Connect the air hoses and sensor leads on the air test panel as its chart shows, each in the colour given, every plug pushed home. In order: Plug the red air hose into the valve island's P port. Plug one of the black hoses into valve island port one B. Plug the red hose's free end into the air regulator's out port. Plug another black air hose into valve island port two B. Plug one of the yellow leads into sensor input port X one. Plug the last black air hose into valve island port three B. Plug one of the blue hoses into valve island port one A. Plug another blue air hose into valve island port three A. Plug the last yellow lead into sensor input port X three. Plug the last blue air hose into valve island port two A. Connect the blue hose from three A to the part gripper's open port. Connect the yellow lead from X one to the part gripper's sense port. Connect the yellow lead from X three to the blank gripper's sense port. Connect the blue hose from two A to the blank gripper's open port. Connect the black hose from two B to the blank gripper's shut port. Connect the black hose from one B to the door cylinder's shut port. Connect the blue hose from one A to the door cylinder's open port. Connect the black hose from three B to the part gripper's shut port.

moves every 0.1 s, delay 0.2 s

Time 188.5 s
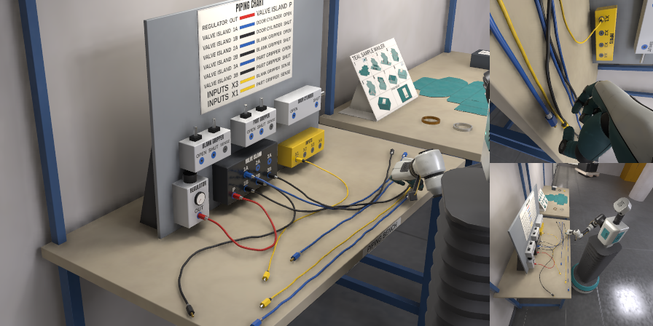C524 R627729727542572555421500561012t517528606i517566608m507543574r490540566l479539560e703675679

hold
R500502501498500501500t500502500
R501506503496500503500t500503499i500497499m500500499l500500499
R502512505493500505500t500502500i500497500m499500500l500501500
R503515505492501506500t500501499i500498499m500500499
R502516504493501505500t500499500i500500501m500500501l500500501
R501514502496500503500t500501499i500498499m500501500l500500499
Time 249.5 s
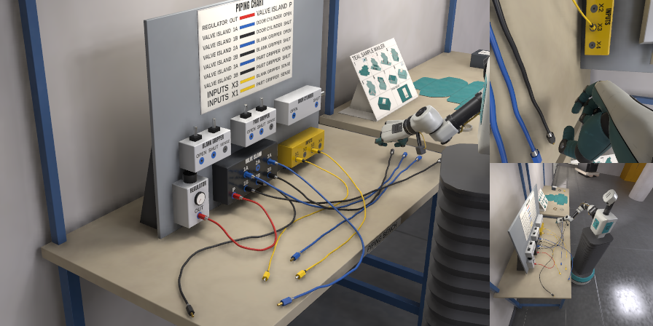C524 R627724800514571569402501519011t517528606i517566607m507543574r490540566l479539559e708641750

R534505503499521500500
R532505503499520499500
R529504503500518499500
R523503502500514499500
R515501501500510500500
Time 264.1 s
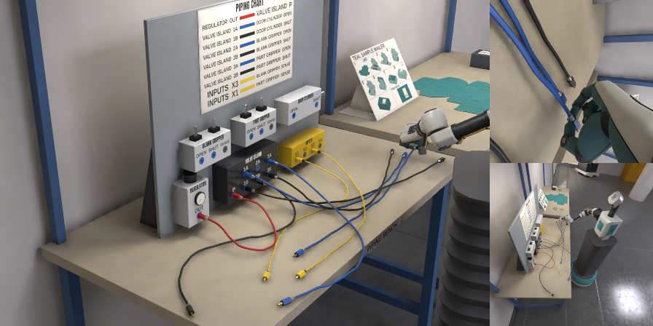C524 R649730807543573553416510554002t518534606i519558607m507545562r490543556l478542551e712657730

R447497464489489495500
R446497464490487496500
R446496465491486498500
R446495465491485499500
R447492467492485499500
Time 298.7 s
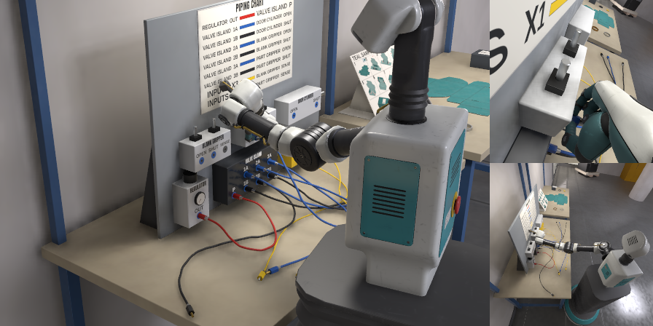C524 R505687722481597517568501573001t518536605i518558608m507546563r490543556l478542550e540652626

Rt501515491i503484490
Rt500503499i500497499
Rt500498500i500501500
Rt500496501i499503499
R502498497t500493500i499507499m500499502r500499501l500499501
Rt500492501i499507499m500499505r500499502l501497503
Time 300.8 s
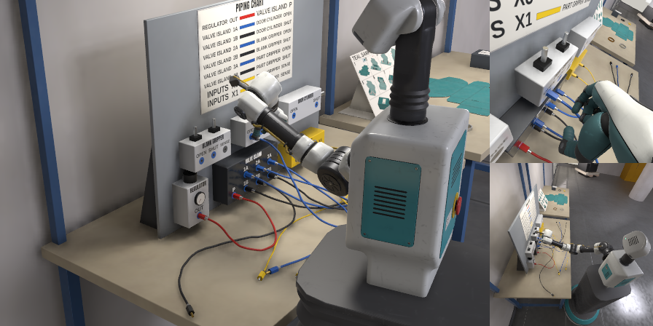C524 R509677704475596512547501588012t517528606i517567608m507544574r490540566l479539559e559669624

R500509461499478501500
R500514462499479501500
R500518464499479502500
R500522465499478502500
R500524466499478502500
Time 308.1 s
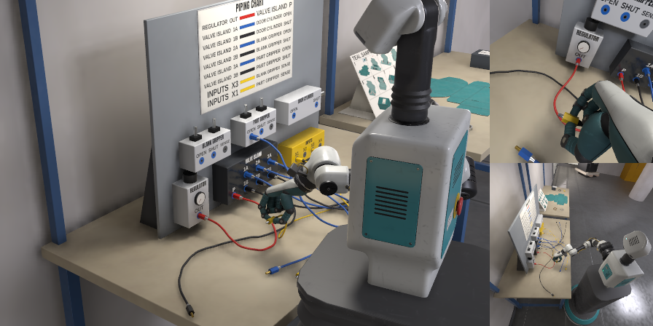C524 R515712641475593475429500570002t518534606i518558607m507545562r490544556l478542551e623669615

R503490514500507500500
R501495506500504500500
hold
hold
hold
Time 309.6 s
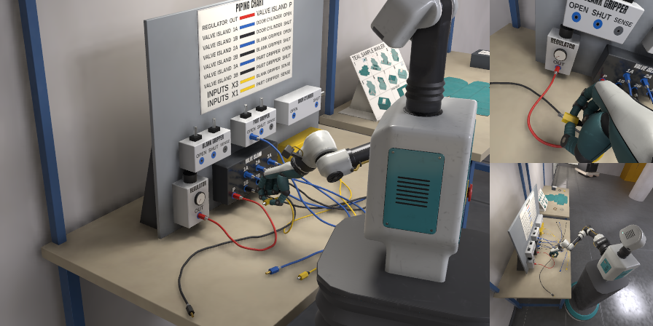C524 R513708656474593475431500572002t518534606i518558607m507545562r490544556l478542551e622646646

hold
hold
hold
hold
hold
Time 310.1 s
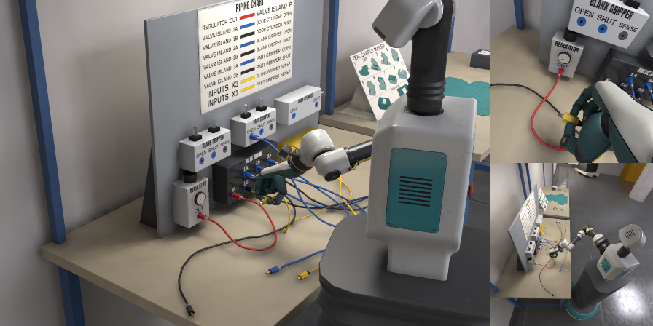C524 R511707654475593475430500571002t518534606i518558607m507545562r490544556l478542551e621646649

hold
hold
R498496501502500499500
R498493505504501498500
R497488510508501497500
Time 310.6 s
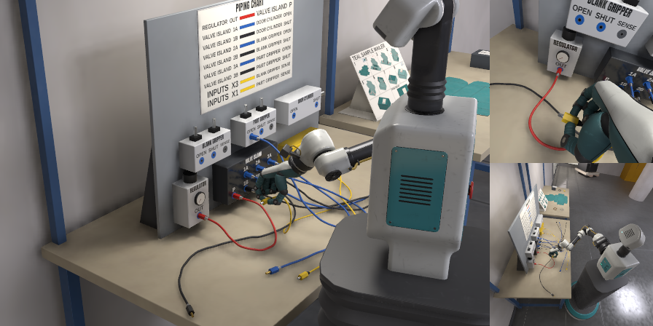C524 R512707655475593475430500571002t518534606i518558607m507545562r490544556l478542551e621646649

R496483514511502496500
R495478520515503495500
R494474524517504494500
R495471526519504494500t502513492i502489494
R496469528519505495500t502515491i503486493
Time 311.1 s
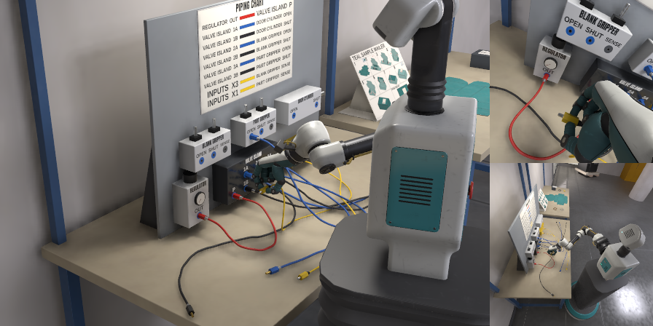C524 R511700663480598491432492573002t518534606i519558607m507545562r490544556l478542551e619646650

R498467531518508497500t502518489i503484491
R500467533516511499500t503520487i504482489
R504468534513513502500t503522485i504481487
R507471536510515505500t504524483i505479485
R511477538507517507500t503522485i504480487
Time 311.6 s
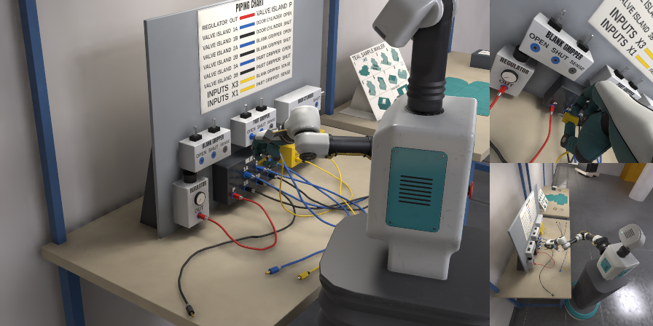C524 R510685679486597521441475576001t518535606i519557607m507545562r490544556l478542551e612660645

R512483539506519508500t502518488i503483490m500501499r500500499
R513490540505519508500t501514492i502487493m500501498r500501498l500501499
R513495541504519509500t501512493i502489494m500501499r500500499
R514497541503519509500t501511493
R515499538501519509500t503512493i498488494m500500501l500500501
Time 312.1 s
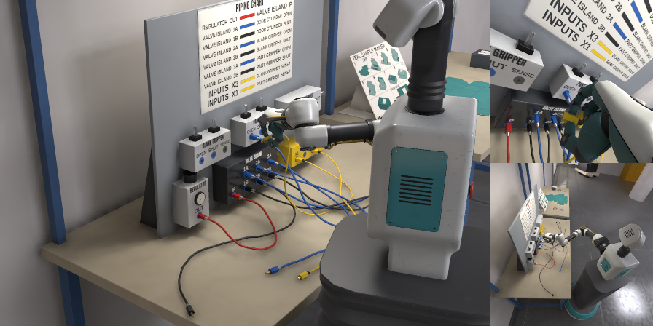C524 R516677699483592535469461587001t518535606i523557608m507546561r490544555l478542550e612648651

R515499534499519509500t503515491i500486492r500500501
R515499529498518508500t503514491
R514499524495518509500t503512493i496489494
R514498520493517508500
R514498517491518508500t502511494i502490496l501499500
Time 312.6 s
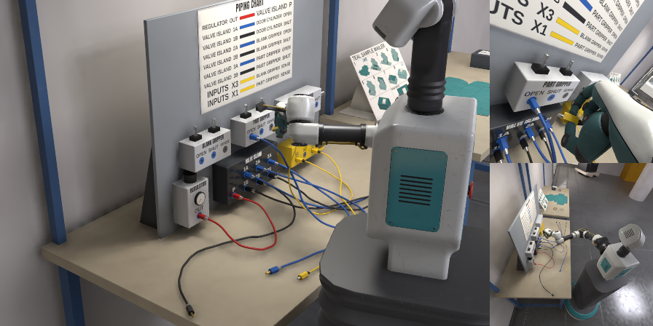C524 R522677716481590540502460592002t519535605i519558607m507546562r490544556l477543550e608655650

R515498515491517508500t501511494i502490495
R514499514490517508500m500499501
R515499514490517507500
R514500513489517507500
R513502512489517506500
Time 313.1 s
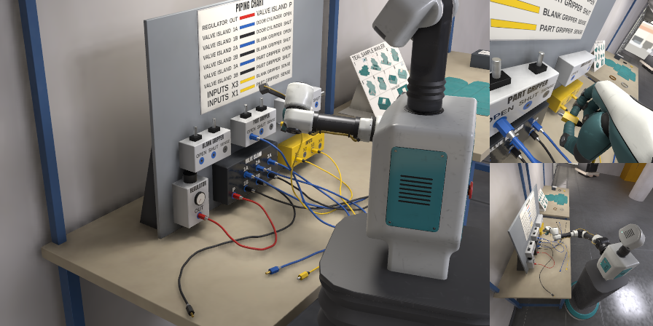C524 R529677724479593531533477591002t520534606i518558608m507545562r490544556l478542551e604654651

R510504512490515505500
R506507512491513505500
R500509513493510504500
R495510513496508502500
R488511513498504501500
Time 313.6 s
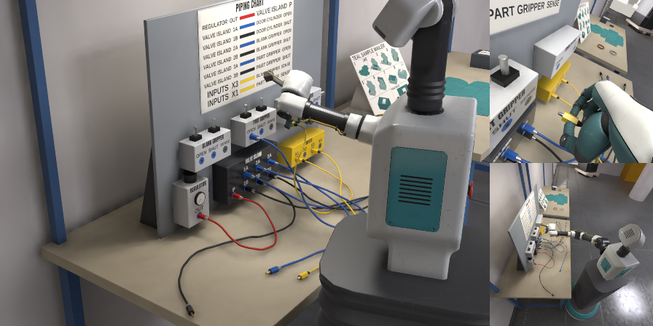C524 R534680731476595521556496583002t520534606i518558608m507545563r490544556l478542550e595657651

R484511513499502500500t501514492i503487492
R483510512t501516491i503485491
R485508510t501518489i504483489
R489505506t501521487i504481487
R494503504t502523485i505479485
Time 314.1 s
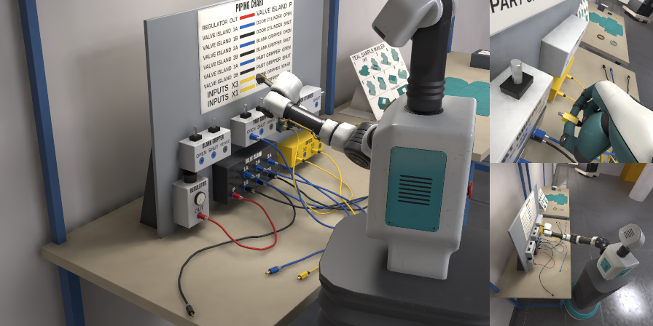C524 R528686737476595518561500579001t520535605i518558608m507545563r490544556l478542550e576661648

R498500501t502519488i504482489m500501499
Rt501515491i503486492m500501498r500500499l500501499
Rt501510494i502490495
hold
Rm500500501l500500501
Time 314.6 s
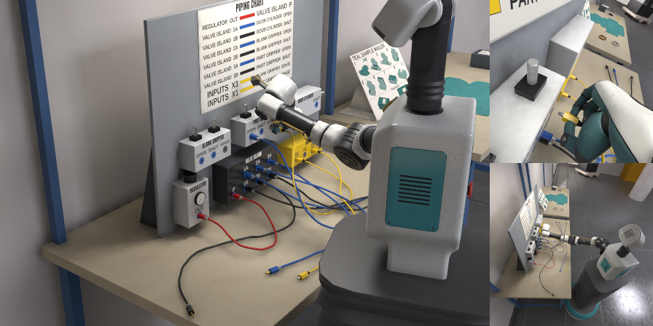C524 R525688739476595518561500579002t519535605i518558608m507546561r490544555l478542550e569661647

hold
hold
R502497498
R503497498
hold
hold
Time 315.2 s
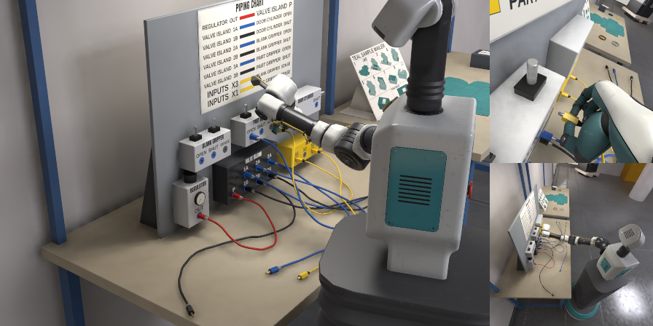C524 R525688739476595519561500579002t520535605i519558608m507546562r490544555l477542551e569661647

hold
R498497501501497501500
R496497503501495501500
R495498504501496501500
R495498503500498501500
R495498503
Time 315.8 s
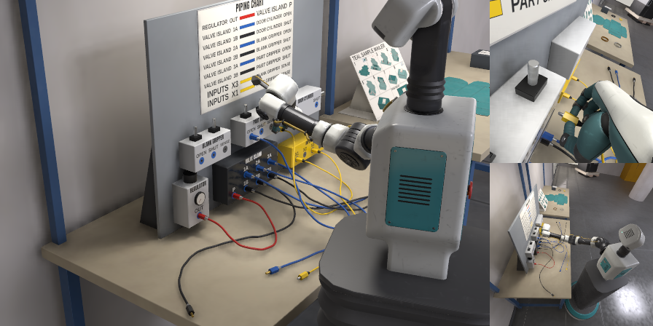C524 R525688740475595518558500581002t520535605i519558608m507546562r490544555l477542551e570661647

R495497502
hold
R498498499t501513493i503487492m500499501r500500501
Rt501515491i503484490l501499500
Rt501518490i504482489
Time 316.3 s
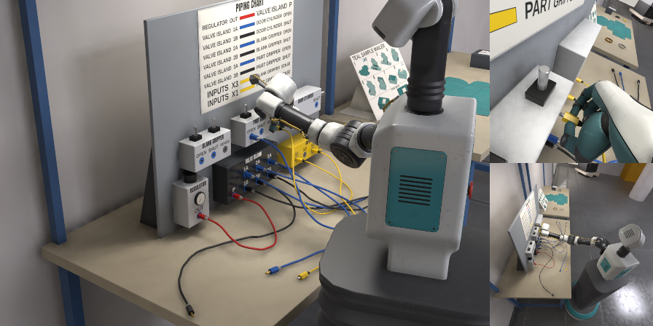C524 R523687742474595518557500582002t519535605i519558608m507546562r490544555l477542551e567659647

R499498499t502520488i504481487
R498498499t503523485i505478484
R497498499500501500500
R495498500500502500500t503524484i505476483
R493498500
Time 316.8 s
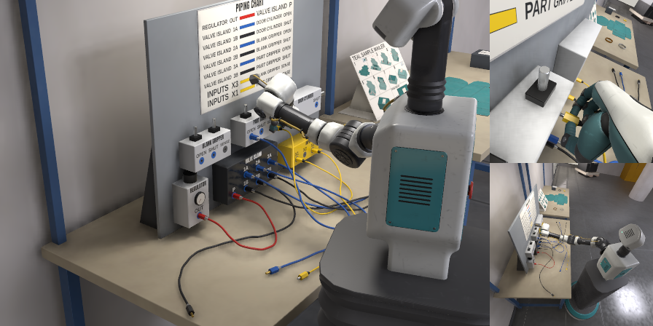C524 R522688742474595518557500582001t518535605i519558607m507545563r490544556l478542551e566659647

R492498501501501500500
R491498501501501500500
R491498501
R491497500
R491498500500500500500
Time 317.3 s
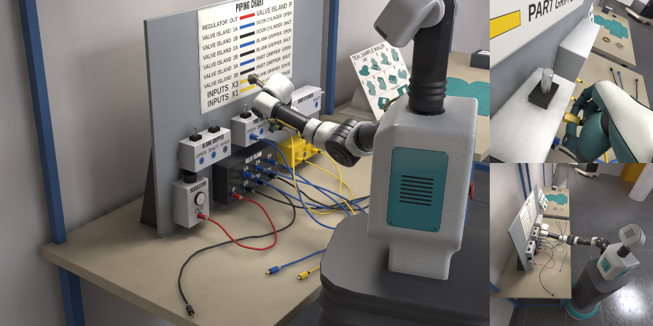C524 R522688743475595519560500580000t516536605i519558608m507545563r490544556l478542551e563658646

R490498499500501500500
hold
hold
R492498499
hold
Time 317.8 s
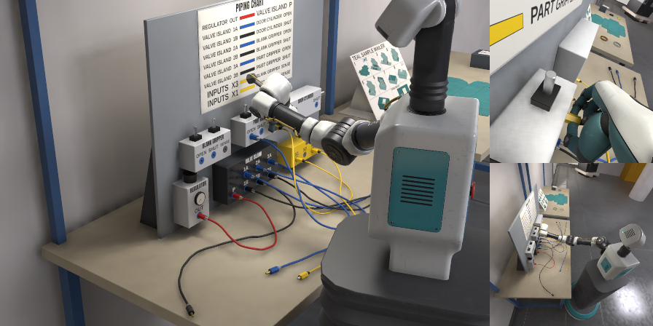C524 R521687743475595519561500579000t515536605i518558608m507545563r490544556l478542551e560657646

hold
R496498497
R498498496
R500498496
R501498496
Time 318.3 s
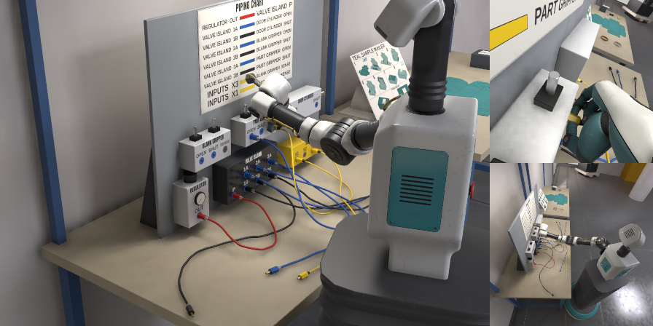C524 R521687743475595519561500579000t516536605i518558608m507545563r490544556l478542551e560657646

R501498496
R501498496
hold
hold
R501497498
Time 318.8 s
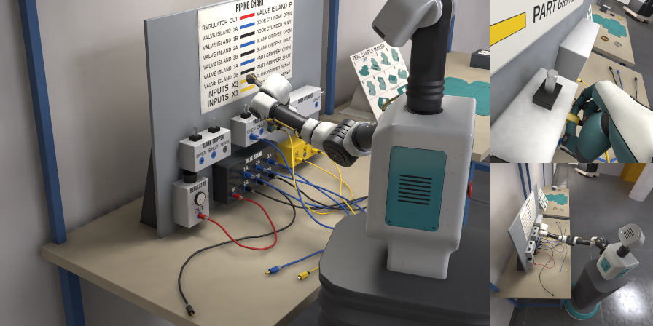C524 R521688743475595519561500579000t518536605i519558608m507545563r490544556l478542551e562658646

hold
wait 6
Rt502522486i505477483
Rt500511494i502487493
Rt500499500i500499500
R501498498t500498500i498502500
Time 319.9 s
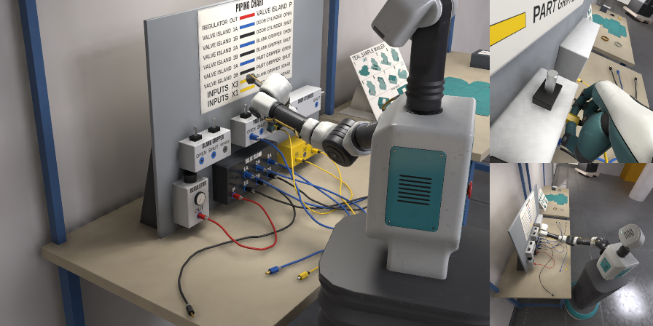C524 R521688743475595519561500579000t518536605i519558608m507545563r490544556l478542551e562658646

Rt500496500i497503499
Rt500492501i499507499m500499503r500498502l500499502
Rt500492502i499507499m500499507r500499503l500499503
Rt499497501i499505500m500498507r500498507l501498506
Rt499501500i499501500m500500506r500500505l501500504
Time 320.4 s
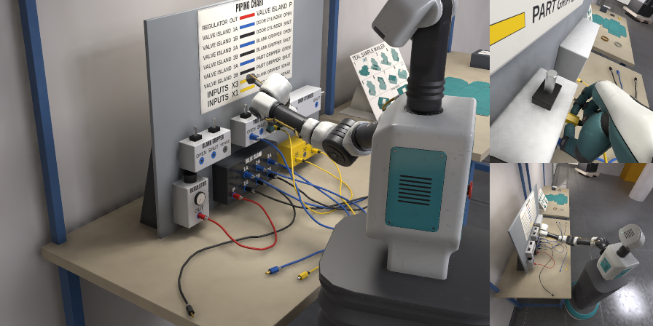C524 R521688743475595519561500579008t518530606i518562608m507544564r490543556l478541551e562658646

R502496497m500500504r500500504l500500502
R503493495i500499500m500501503r500500502l500500502
R504488492500499500500
R505484490500498500500r500500502
R502481486501496499500r500499501l500500502
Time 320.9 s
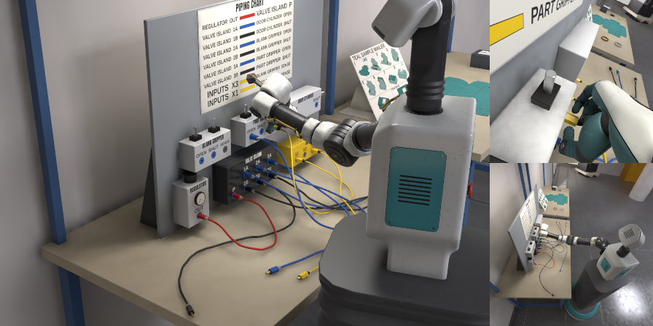C524 R521687742475595519561500580012t517528607i517566608m507543573r490542563l478540557e563658646

R499480481501493498500r500499501
R492483475501488496500r500499501
R487487470501484495500
R483491465502481495500
R482493461502480495500l501499500
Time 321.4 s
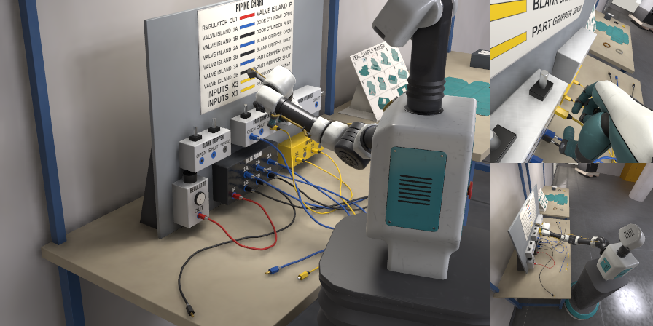C524 R521680735476595518553497585012t517528607i517566608m507544574r490540565l478540559e571661647

R484495457501480495500
R486497453500479496500
R489499449499479496500
R493500446499479497500
R497501444498479498500
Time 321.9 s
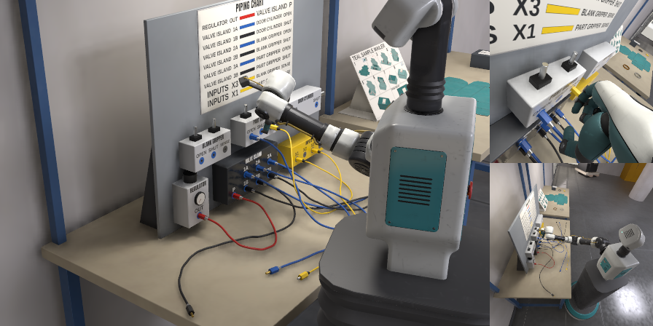C524 R514677717479597514523491597012t517528607i517566608m507544574r490540566l479539560e580666645

R500504442498480498500
R503509443497481499500
R505515445497483499500
R506519451497485500500
R504518461497489500500e532444518
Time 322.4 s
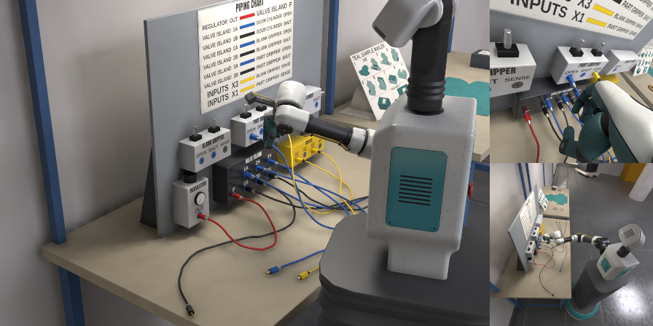C524 R513680690479598506490492599012t517528607i517566608m507544574r490540566l479539560e600663647

R500511478e515465510
R497504492498498500500e503491503
Re500498501
hold
hold
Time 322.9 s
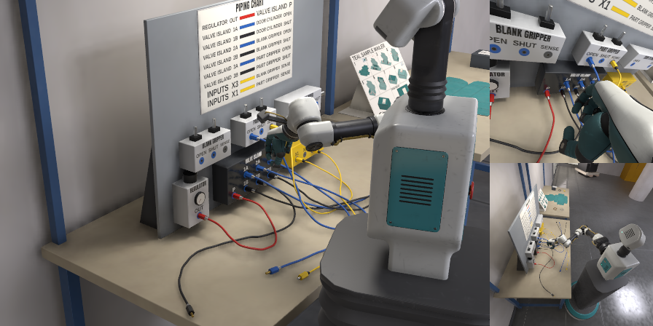C524 R515686675479598500475495597012t517528607i517566608m507544574r490540566l479539560e613645653

hold
hold
R499499498
R499500497
R499501496501499501500
R498500496e501503498
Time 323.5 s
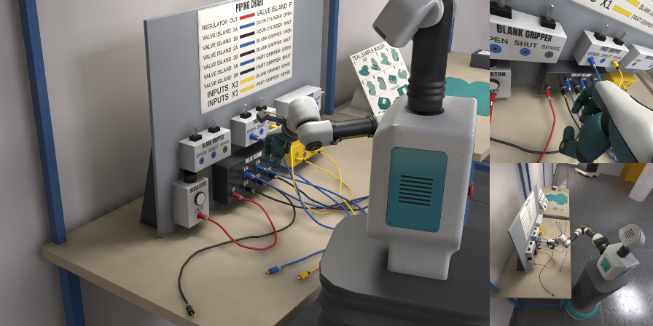C524 R515686675480598499475496597012t517528607i517566608m507544574r490540566l479539560e613645653

Re501504499
hold
hold
hold
hold
B499504501
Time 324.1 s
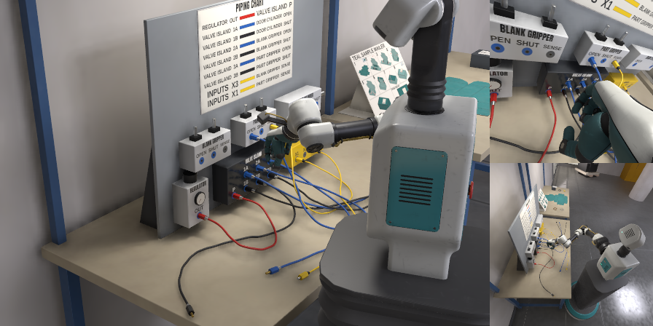C524 R515687675479598500474495597012t517528607i517566608m507544574r490540566l479539560e613645652

B497515502
B493529504
B491539505
B491541506
B493534505
B495519503
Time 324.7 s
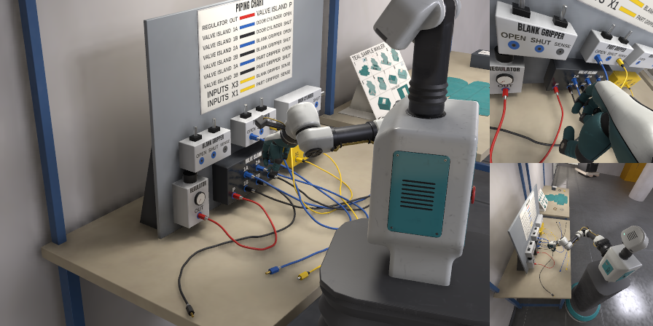C524 R513687665479598499473495596012t517528607i517566608m507544574r490540566l479539560e611645643

hold
hold
hold
hold
hold
